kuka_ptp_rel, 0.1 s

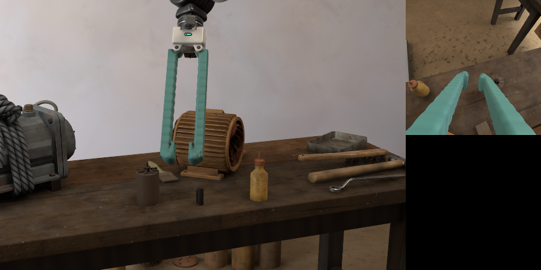R joints -39 41 73 29 83 55, 622 719 113, -50 22 -84, 41 91 0, 30. Torso joints 149. Camera -550 1062 484, 92 -31 -26, -32 -95 -1

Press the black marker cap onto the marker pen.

PTP_REL {A1 0.64, A2 -0.84, A3 3.09, A4 0.88, A5 -2.19, A6 -0.45}
